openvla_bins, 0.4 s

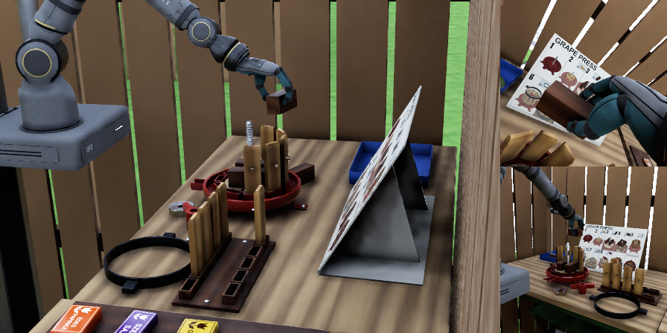R 62 -143 1580, 36 87 34, 82 -12 -56, 26, tips 12 19 104, 21 58 105, 4 57 105. Base. Camera 670, -4 -94 -35

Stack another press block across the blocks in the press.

107 183 153 124 101 112 35 129 128 127 128 127 127 128 128 128 128 128 128
